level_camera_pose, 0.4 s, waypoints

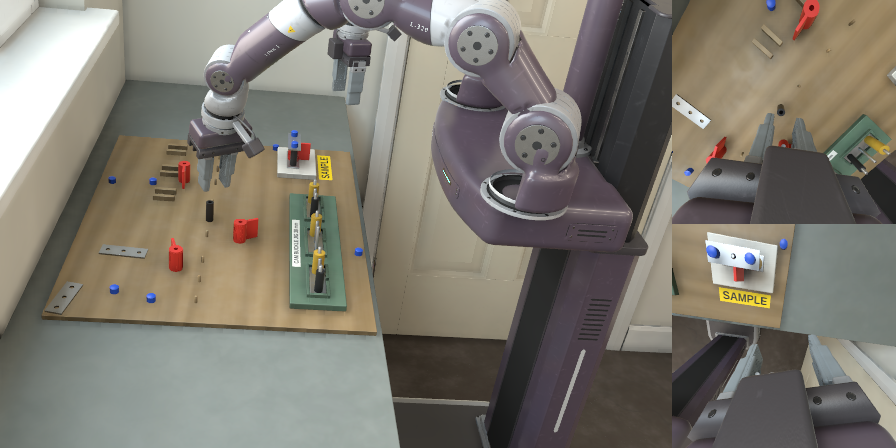R 86 614 1557, 0 100 -1, -38 1 92, 68. L -144 663 1207, -10 98 18, 85 -1 53, 28. Base. Camera 759, 5 52 85, 99 -11 0
R522654639500600499462501592068 L464666552490598518585499553028 B500500500

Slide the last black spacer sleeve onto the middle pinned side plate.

L462680553489598518584499555028
